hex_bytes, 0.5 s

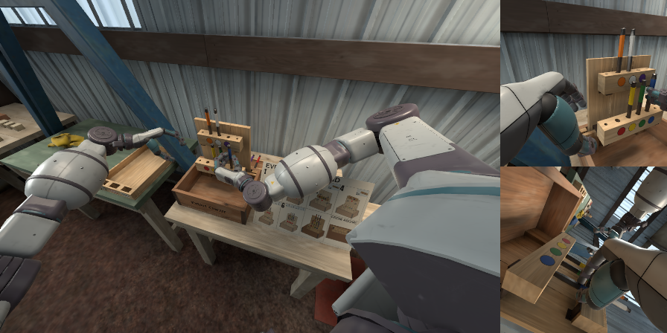R -87 476 544, 1 3 100, -100 2 1, 8, tips 21 43 153, 30 72 155, 6 72 155. L -336 475 600, 63 77 5, -37 36 -86, 69, tips 21 -13 153, 30 -102 154, 6 -103 154. Base. Head -32 44. Camera 734, 0 69 72, 100 0 0

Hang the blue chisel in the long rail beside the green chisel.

85D805806800800800FFF8008008008008008008008008008008008008008008006B1800800800800800800800800800800800800800800
